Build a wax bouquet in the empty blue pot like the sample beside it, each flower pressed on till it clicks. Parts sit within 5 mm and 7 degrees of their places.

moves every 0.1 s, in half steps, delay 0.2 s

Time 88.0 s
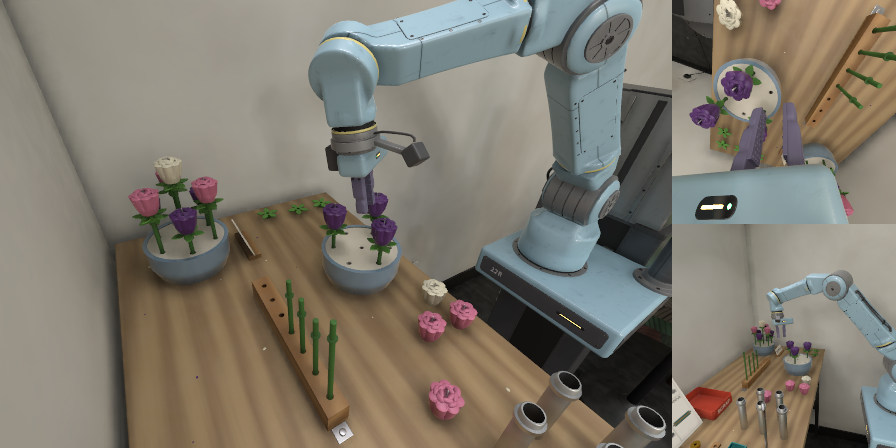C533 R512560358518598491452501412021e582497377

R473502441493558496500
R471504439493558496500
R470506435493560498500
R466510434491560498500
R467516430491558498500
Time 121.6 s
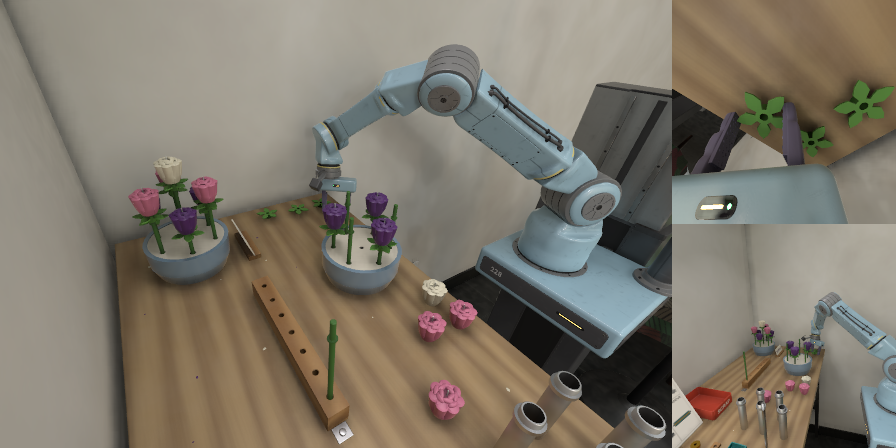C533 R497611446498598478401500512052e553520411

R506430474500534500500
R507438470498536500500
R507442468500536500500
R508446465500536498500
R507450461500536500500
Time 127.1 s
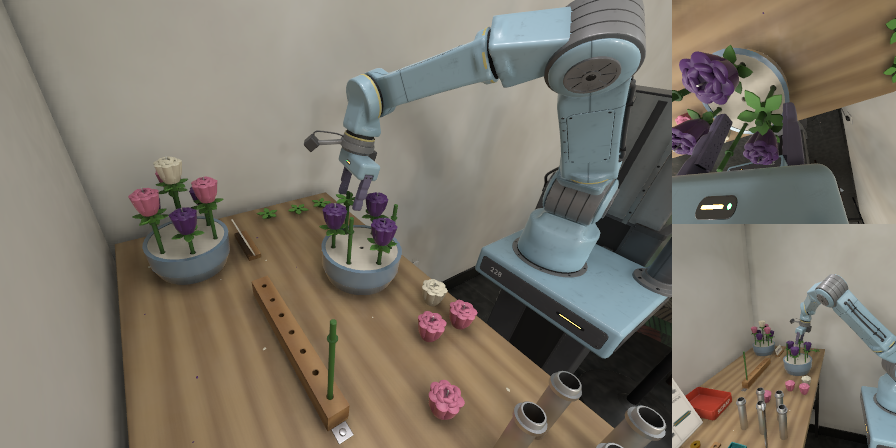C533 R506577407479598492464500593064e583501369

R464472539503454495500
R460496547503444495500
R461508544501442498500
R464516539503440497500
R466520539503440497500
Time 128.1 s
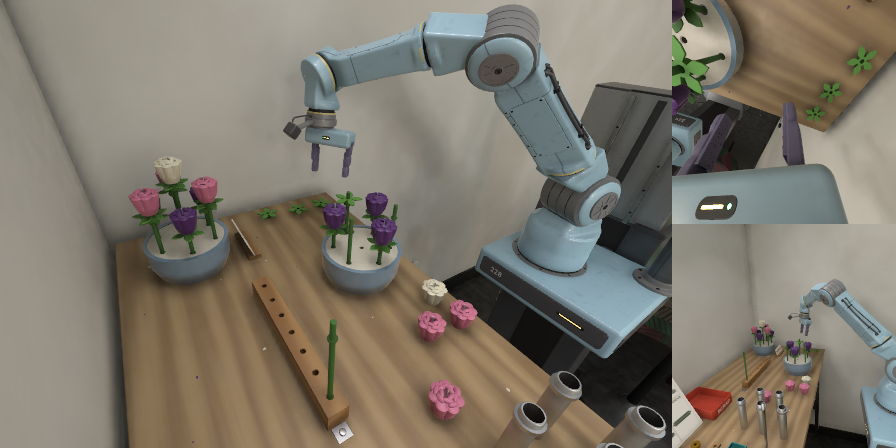C533 R491573426496599485406501534064e565506396

R474532531506440501500
R476532528504442501500
R474534531504442501500
R474536531504440501500
R476538530504440501500
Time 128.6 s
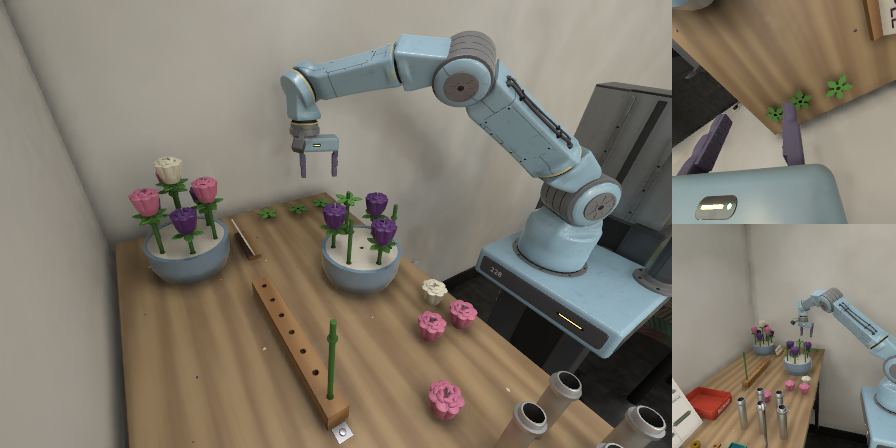C533 R484581434503599489402501479064e556515407

R476544530505440503500
R476548528503442503500
R477554526503442503500
R481562523503444503500
R487564515500460502500
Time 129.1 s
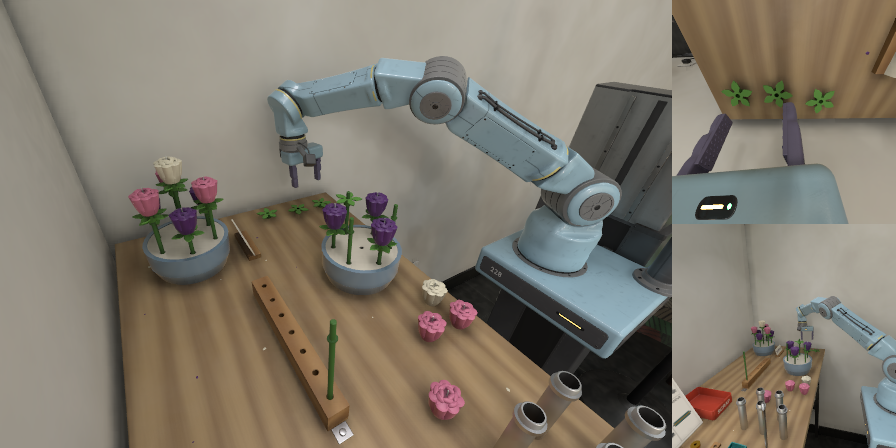C533 R477593443506600495429501430064e549526416

R492562510500482502500
R497548505500494502500
R500530500
R500512500
hold
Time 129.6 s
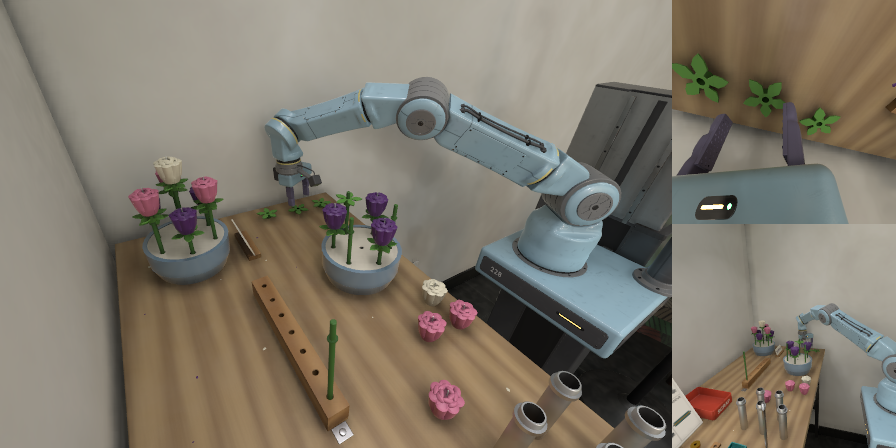C533 R474608447505600498453501412064e545535420

hold
hold
R500500500
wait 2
R500510500
R501520498e496508491
R501524498
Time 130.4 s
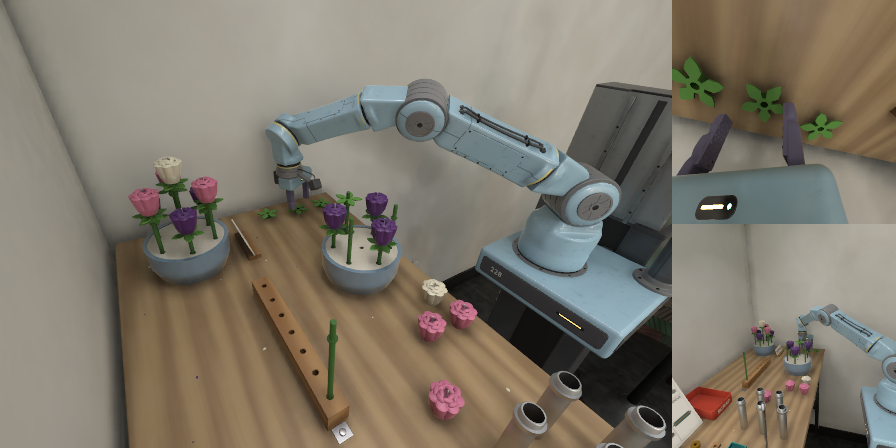C533 R474610447505600498453501412064e545535420

R500522500
R501516504
R501510504500500500485
R503504503
hold
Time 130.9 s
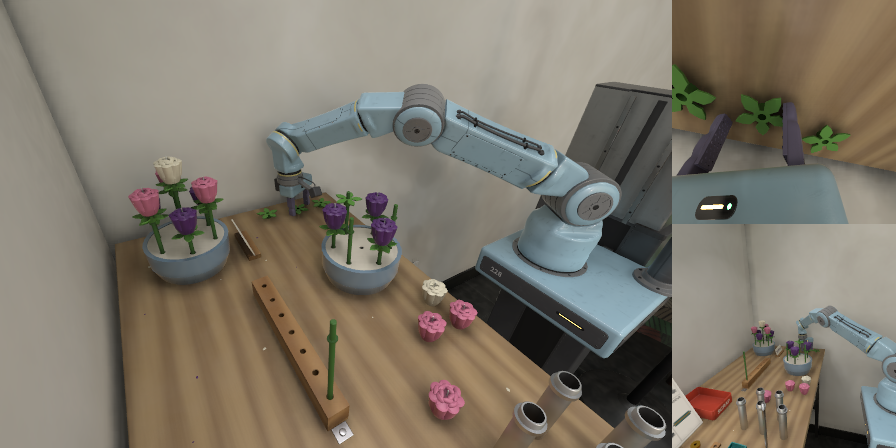C533 R474616447505600498453501412063e544538419

hold
hold
R500488500500500500495
R500472500
R504446491
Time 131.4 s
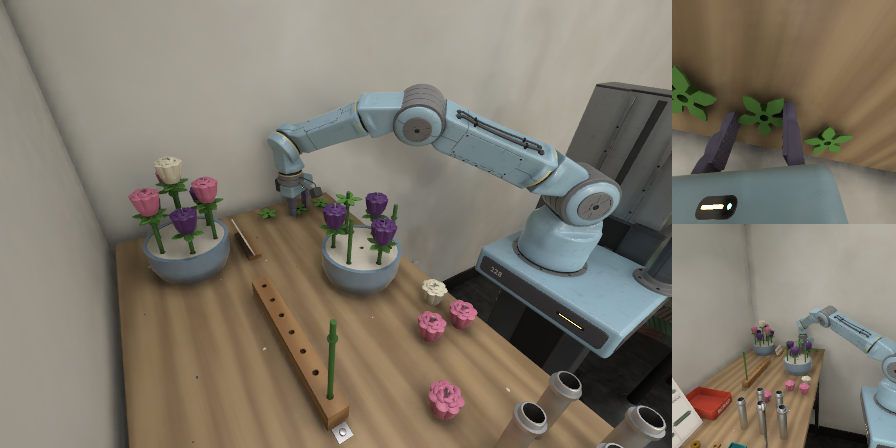C533 R475616447505600498453501412052e544538420

R507426480
R516418463500502500500
R522420454500504500500
R525424443500506500500
R529428433500506500500
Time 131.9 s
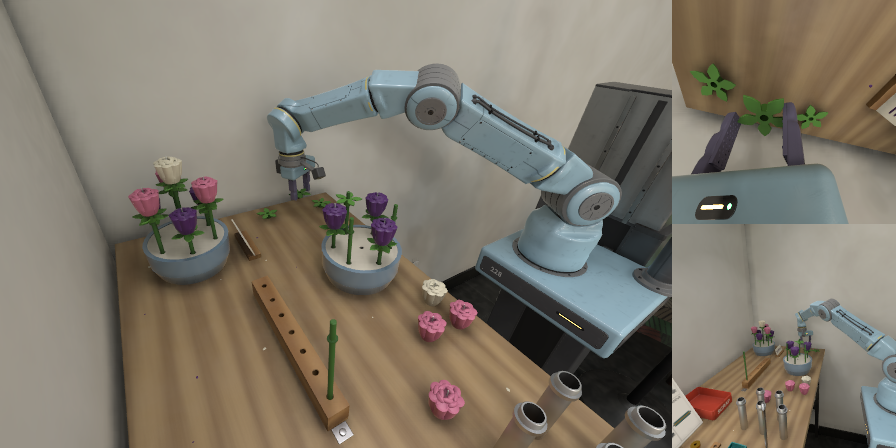C533 R477599442505600498452501412051e548528416

R532436429500506500500
R533440424500506498500
R535446422500506498500
R534450418500506500500
R536454417500506500500
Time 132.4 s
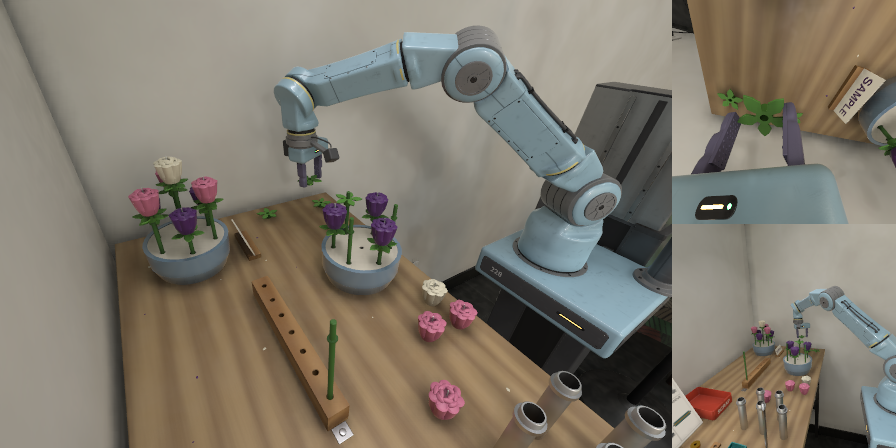C533 R485581423505600498447501415051e559512404

R537458415500506498500
R537462415500506498500
R539466413500506500500
R539472413500506500500
R540476408498506500500
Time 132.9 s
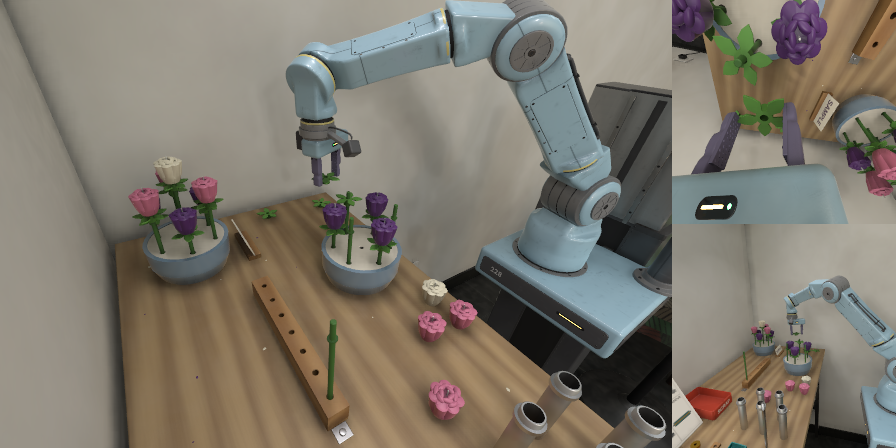C533 R495569400505600498442501418051e571501393

R538484411
R537494415500504500500
R529510431
R520524454
R509528477
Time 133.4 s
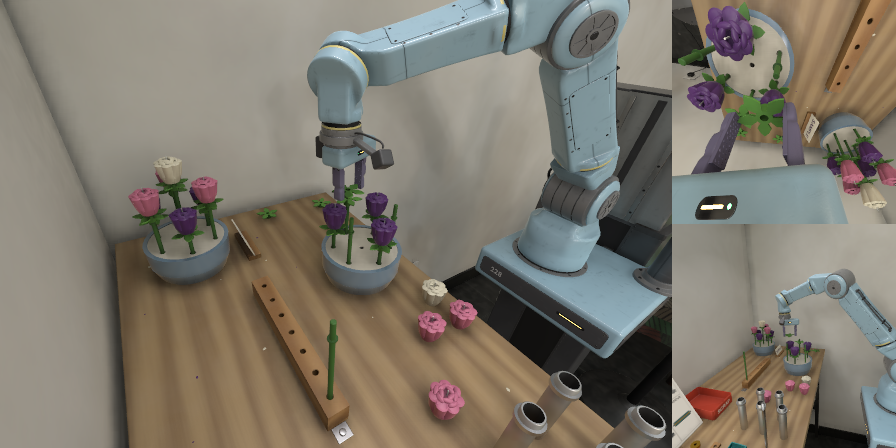C533 R505565376504600498439500421051e582495383

R502524493
R500514500
R500504500
hold
hold
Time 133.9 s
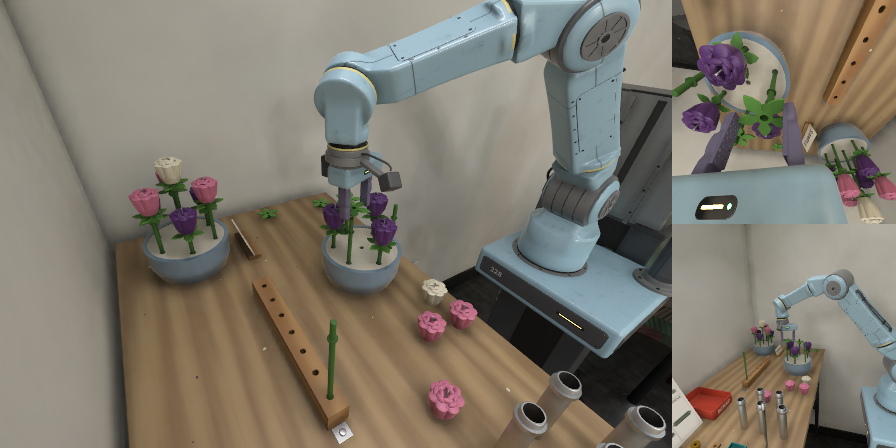C533 R506570371504600497439500421051e583496379

hold
R498502500
R496506501
R496510499
R498510499
R500510500
R500510500
R500512500
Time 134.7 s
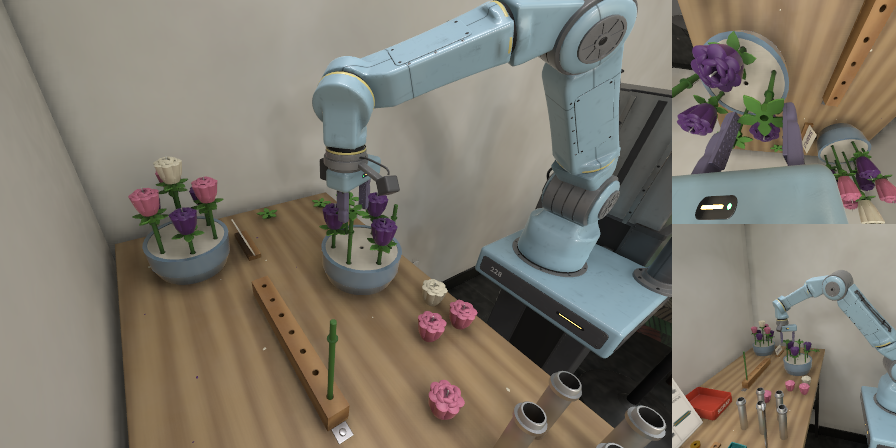C533 R506572371504600497439500421051e582496379

R500512500
R500512500
R500510500
R500510500
R500510500
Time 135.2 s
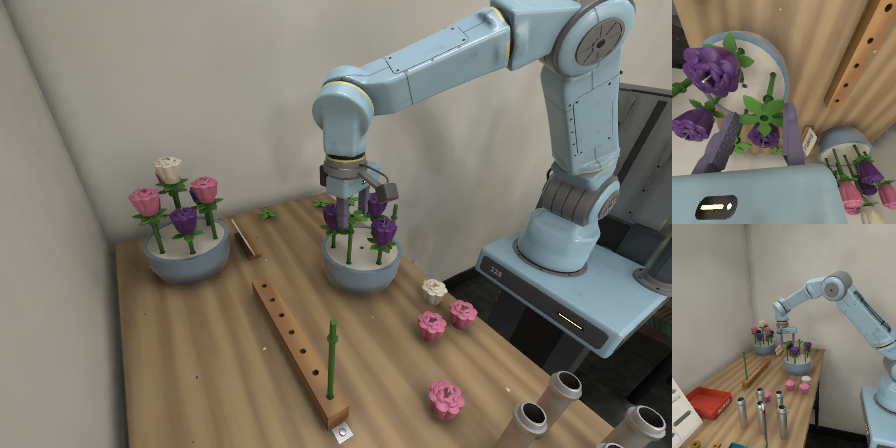C533 R506575371504600497439500421051e581497379

R500512500e498506490
R500512500
R500510500
R500510502
R500510500
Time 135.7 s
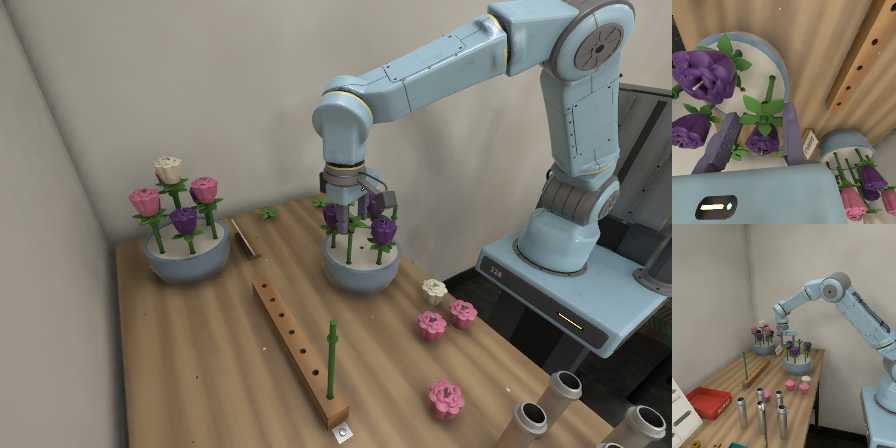C533 R506578371504600497439500421051e581498377

hold
hold
R500502500500500500512
hold
hold
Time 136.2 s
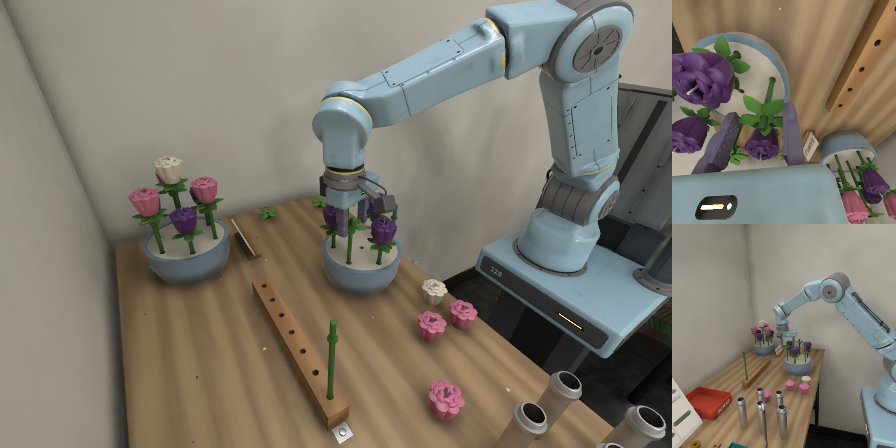C533 R506579371504600497439501421051e580499377

hold
hold
hold
R497488497
R494474493
R494458501
